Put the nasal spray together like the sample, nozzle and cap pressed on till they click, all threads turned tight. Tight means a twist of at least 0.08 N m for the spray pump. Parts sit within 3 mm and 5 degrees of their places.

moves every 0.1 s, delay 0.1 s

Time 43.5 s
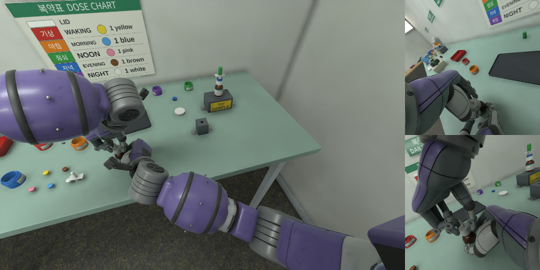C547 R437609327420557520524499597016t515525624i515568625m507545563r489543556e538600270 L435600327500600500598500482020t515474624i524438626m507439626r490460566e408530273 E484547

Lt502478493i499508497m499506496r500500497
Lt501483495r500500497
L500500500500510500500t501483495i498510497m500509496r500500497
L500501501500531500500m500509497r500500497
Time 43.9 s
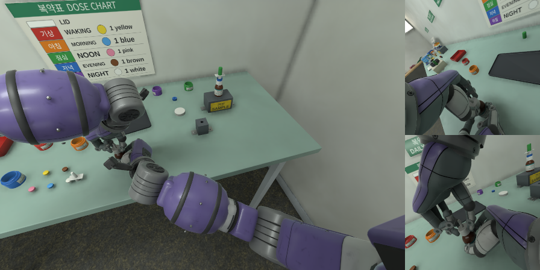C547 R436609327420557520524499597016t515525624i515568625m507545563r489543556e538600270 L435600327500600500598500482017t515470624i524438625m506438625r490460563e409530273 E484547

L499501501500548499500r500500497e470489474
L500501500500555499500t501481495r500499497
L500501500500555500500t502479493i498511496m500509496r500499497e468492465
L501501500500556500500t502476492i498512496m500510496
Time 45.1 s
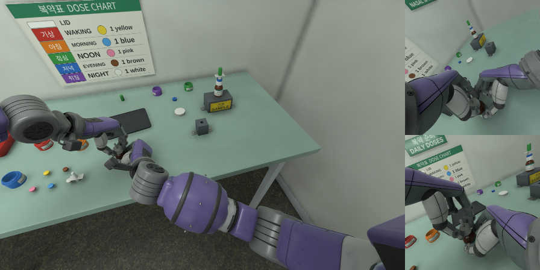C547 R436610327420557520524500597016t515526624i514569625m507545563r489543556e538601270 L435601328500600499453499412016t515470624i524439625m506439625r490458556e389520250 E484547

L499501500500533500500
L500501500500535499500
L501501500500542499500
L501501499500551500500
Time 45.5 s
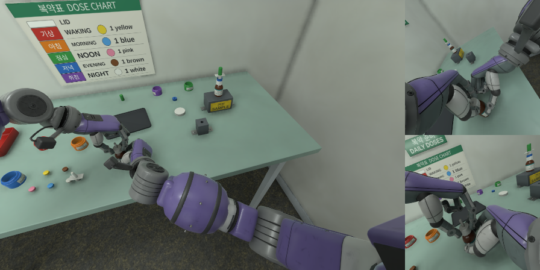C547 R436609327420557520524499597016t515526624i514569625m507545563r489543556e538600270 L435601328500600500415499448016t515470624i524439625m506439625r490458556e390533253 E484547

L501501499500555500500
L501501499499556500500e538509542
L501501499499556500500
L500501500499556500500
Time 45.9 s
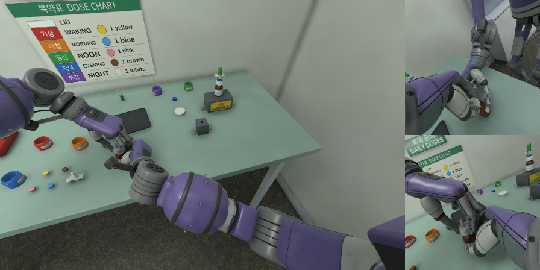C547 R437609327420557520524499597016t515526624i514569625m507545563r489543556e538601270 L435601327500600501403500523016t516470624i524439625m506439625r490458556e404538269 E484547

L500501499499556500500e554502537
L500501499499556501500
L500501499500557502500t499476491i498513495m500510496r500499500
L500501499499554502500
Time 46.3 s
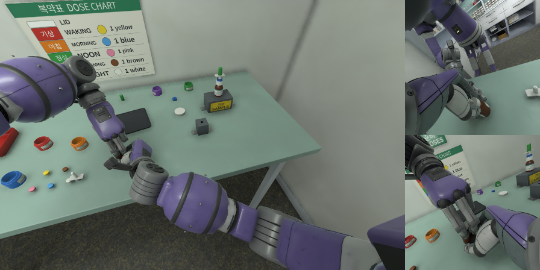C547 R436610327420557520524499597016t516525624i515568625m507545563r489543556e538601270 L435601327501600500449500586016t519470624i524438625m505440624r490458556e424539281 E484547

L499500499499537501500t495476491m500508496
hold
hold
L500500500500501501500t494476491
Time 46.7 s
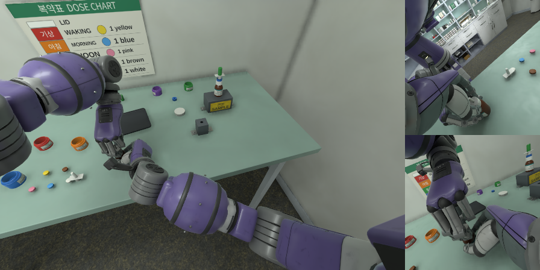C547 R436610327420557520524499597017t517525625i515567625m507545563r489543556e538601270 L435601327501600500488500599015t519470624i524438625m505441624r490457556e428538283 E484547

Rt500514497i502488497 Lt495480493i498512496m500506497
R501500501499498500500t500505499i501495499 L500500500500499501500t498492498i499504499m500502499
Rt500499500i500501500 Lt500501500i500499500m500499500
R500500500500499500500 Lt500501500i500499500m500499500
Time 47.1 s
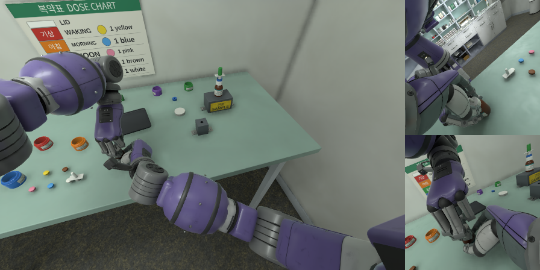C547 R436610327420557519523500597018t517523625i515567625m507545563r489543556e539600270 L435601327500600500487500599017t519470624i524437626m505440624r490457556e428538283 E484547

R500500499500501500500t500499500i500502500 L500500500500502500500t500502500i500499500m500498500
R501500499t500499500i500503500 L500499500t500502500i500498500m500498500
R503499499t500495499i500505500m500500501r500500501 L500498500t499504500i500495500m500494500r500500501
R508499498t499493499i500507500m500499505r500499505 L500493500t497504500m501493501r500502505e497492500
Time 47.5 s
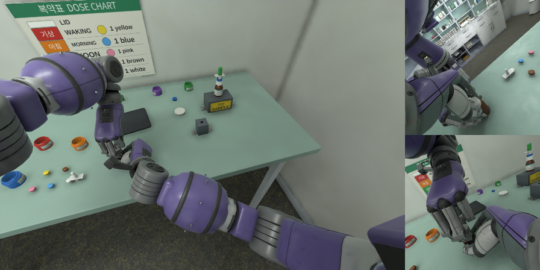C547 R437610327420557520524500597021t517522625i515570625m507545563r489543556e538600270 L435601327500600500489500599021t520473624i524435626m505438624r490457556e428538283 E484547

R513497497t498495499m500498507 L500486500t497502500r500501505
R520495495t499498500m500499507r500499505 L500477500t497500500r500501505
R526492493m500500506r501499505e525501497 L500472500r500501505
R529485486r501499504e528501496 L500470500r500501504e496479499
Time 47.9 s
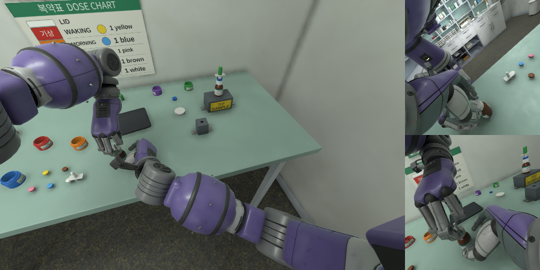C547 R442608325420557520524500597029t515516624i515577625m507543570r489542561e543601269 L435595327500600500489500599030t517476624i524431626m506431625r490458561e427534283 E484547

R528475480m500500503r500499503e524501496 L500471500t499500500r500501503e499476499
R519467475e511502496 L500476500e501479500
R509462473e497501498 L500480500e502482500
R502463473500500500500e488501499 L500488500
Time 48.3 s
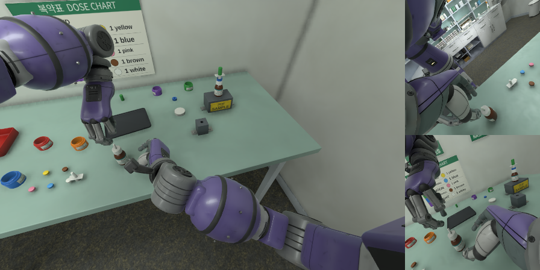C547 R453596317420557520524500597029t515516624i515577625m507543574r490540566e551602267 L435583327500600500489500599030t515476624i524431626m506431625r490460566e426523283 E484547

R499465475e483500500
R498470478e481500501
R498475482e482499501
R499479486e484499501
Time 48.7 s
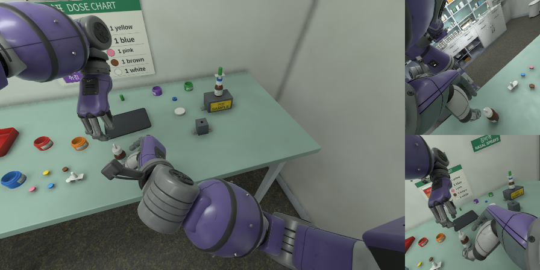C547 R453583307420557520524500597029t515516624i515577625m507543574r490540566e544602267 L435581327500600500489500599030t515476624i524431626m506431625r490460566e427523283 E484547

R499483489e486498501
R499491493e492499501
hold
hold
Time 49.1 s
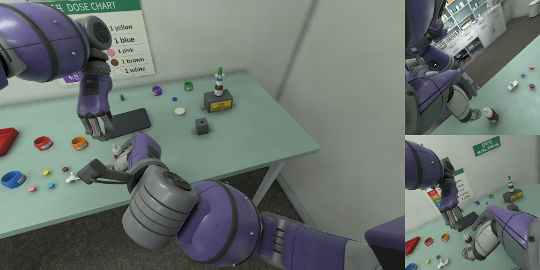C547 R453577303420557520524500597029t515516624i515577625m507543574r490540566e541602268 L435581327500600500489500599030t515476624i524431626m506431625r490460566e427523283 E484547

hold
B501501500
B506505500
B513512500
B520520500
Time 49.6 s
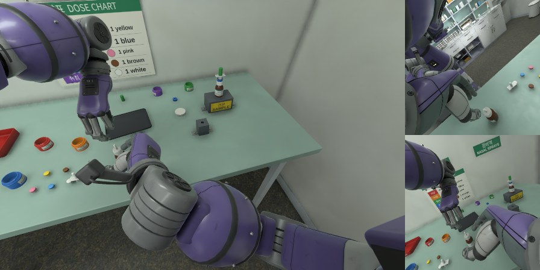C547 R453577303420557520524500597029t515516624i515577625m507543574r490540566e540602268 L435580327499600500489500599030t515476624i524431626m506431625r490460566e425523283 E484547

R497501502 B526525500
B532530500
B536534500
B537535500
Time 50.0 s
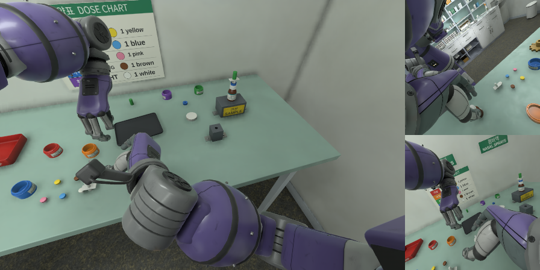C547 R453577303420557520524500597029t515516624i515577625m507543574r490540566e540602268 L435581327500600500489500599030t515476624i524431626m506431625r490460566e426523283 E484547

B537535500
B536534500
B533531500
B529527500
